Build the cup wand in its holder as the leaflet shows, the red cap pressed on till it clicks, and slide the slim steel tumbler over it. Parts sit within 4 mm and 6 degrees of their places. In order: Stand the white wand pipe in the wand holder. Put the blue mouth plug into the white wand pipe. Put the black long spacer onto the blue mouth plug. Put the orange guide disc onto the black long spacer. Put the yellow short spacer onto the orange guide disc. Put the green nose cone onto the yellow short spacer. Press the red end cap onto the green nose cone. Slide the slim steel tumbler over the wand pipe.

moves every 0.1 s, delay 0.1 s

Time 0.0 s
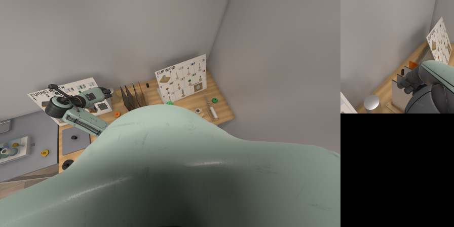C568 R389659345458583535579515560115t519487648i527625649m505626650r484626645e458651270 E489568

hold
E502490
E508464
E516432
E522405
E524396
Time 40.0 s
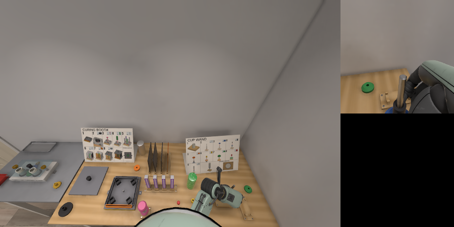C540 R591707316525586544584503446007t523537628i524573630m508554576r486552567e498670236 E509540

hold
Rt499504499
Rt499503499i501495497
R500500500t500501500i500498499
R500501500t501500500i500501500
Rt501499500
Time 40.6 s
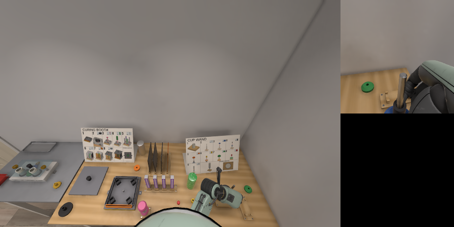C540 R591707316525586544584503446008t522537628i524573631m508554576r486552567e498670235 E509540

Ri500501500
Rt500498500i500501500
Rt500496501i500503500
Rt499492501i499508499m500499504r500498504
Rt499496500i499506500m500499508r500497507
Rm500498509r500497509
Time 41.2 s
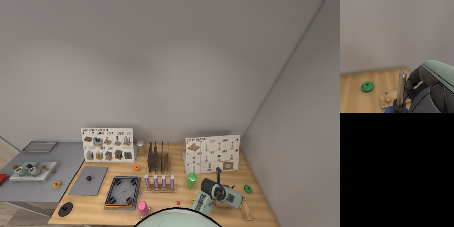C540 R591707316525586544584503446015t523532629i524578630m508553577r487552568e498670235 E509540

R499495498t500502499m500500507r500499507
R497489495t501500500i500501500m500500505r500499505
R495478493500499500500t500496500i499505500m500501504r500500503
R494467491500498500500t500492500i499508499r500500502
R494457494500496500500t499492503i499508502
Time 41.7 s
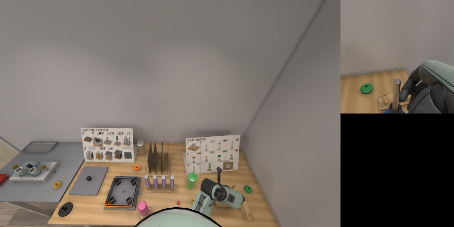C540 R589702314525586544584503446020t522529629i523583631m508552588r487548578e497670234 E509540

R494450500500494500500
R489450507499492500500
R482454513499491500500
R472462520499490500500
R464472525499490500500
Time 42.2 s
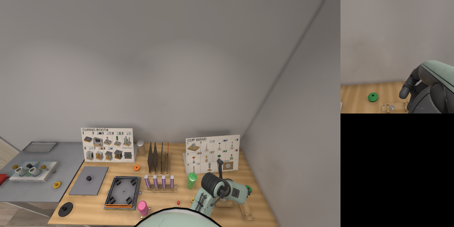C540 R581674316519587546591502458032t522521631i522591633m508553590r487549579e500670238 E509540

R459482528499491500500
R456490530499491500500
R455496530500492501500
R455499530500492501500
R455500531500492501500
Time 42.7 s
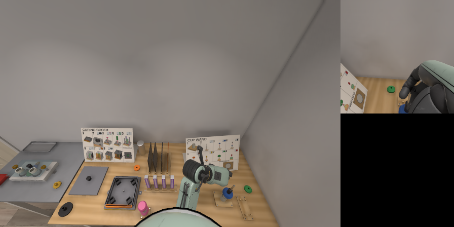C540 R561667330513587547596501471032t522521631i522591633m508553590r487549579e503670242 E509540

R454501531500492501500
R453501530500492501500
R453500529499492501500
R453500527499492500500
R451501525500492500500
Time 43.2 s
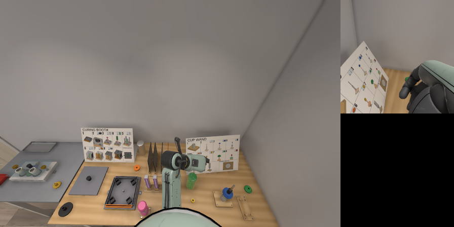C540 R535667346507588548599500485032t522521631i522591633m508553590r487549579e503670250 E509540

R450501522500492501500
R449500520500492501500
R448500517499492501500
R447500514499492501500
R446500512500492501500
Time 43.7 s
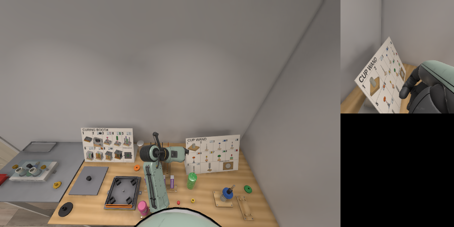C540 R508667357501588547600500498032t522521631i522591633m508553590r487549579e498669260 E509540

R446500509500492501500
R446500507499492501500
R446500507499492501500
R446500506499492500500
R445500506499492500500
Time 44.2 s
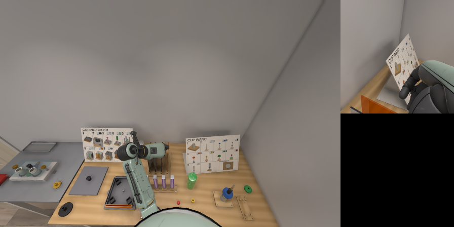C540 R475667362494589546599499514032t522521631i522591633m508553590r487549579e486666268 E509540

R445503506499492501500
R447506506499492501500
R450514505500491501500
R453523505500490501500
R460533504499490500500
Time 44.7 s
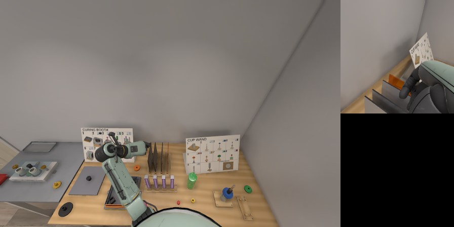C540 R449671364489589544596499527032t522521631i522591633m508553590r487549579e477663271 E509540

R469542503499490500500
R480549502500490501500
R489553501500491501500
R496554501499492501500
R500555500499492501500
